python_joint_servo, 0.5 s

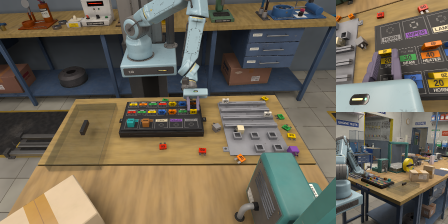R joints -59 55 -27 120 49 -49 -153, 566 257 916, 88 -2 -47, -3 -100 0, 26. Torso joints 585. Base. Camera 1229 185 1485, -75 -3 -66, 1 100 -5
arm.servo_j([-1.025, 0.967, -0.467, 2.096, 0.860, -0.851, -2.665])
arm.gripper.move(0.026)
torso.move(0.585)
base.move(0.000, 0.000, 0.000)

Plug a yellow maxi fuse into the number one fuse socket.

arm.servo_j([-1.026, 0.964, -0.470, 2.091, 0.855, -0.824, -2.686])
arm.gripper.move(0.041)
